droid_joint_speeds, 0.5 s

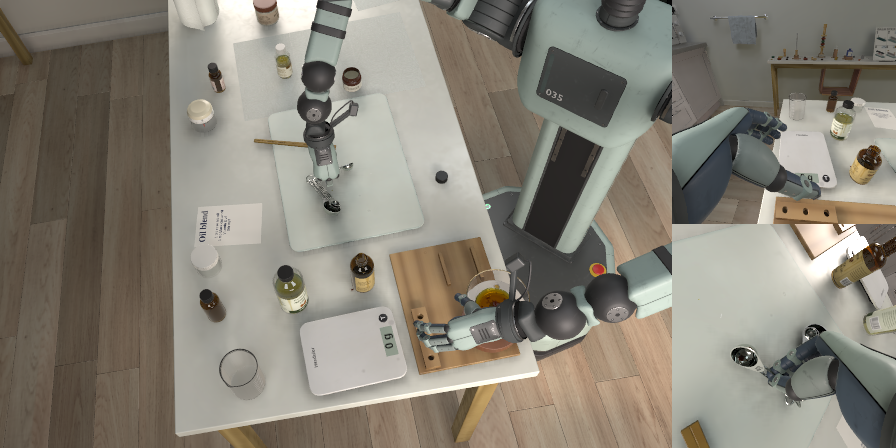R joints 138 56 1 108 24 -14 -100, 390 -395 30, -22 -28 -93, 60 72 -36, 0, tips 12 36 104, 19 39 104, 5 42 104, -9 36 47. L joints 113 32 50 88 3 -16 -15, 595 27 218, -19 -71 -68, -96 26 -1, 72, tips 13 3 105, 18 -82 105, 3 -82 106, -10 -82 102. Torso joints 684. Base. Camera 977 201 1196, -36 -37 -86, -63 78 -7

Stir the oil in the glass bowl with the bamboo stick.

[-0.03, 0.00, 0.00, -0.01, -0.02, 0.00, -0.01, 1.00, 0.000, 0.000, 0.000, 0.000, 0.000, 0.000, 0.000, 0.000, 0.000, 0.000, 0.000, 0.000, 0.00, 0.00, 0.00, 0.00, 0.00, 0.00, 0.00, 0.10, 0.000, 0.000, 0.000, 0.000, 0.000, 0.000, 0.000, 0.000, 0.000, 0.000, 0.000, 0.000, 0.000, 0.000, 0.000, 0.000]
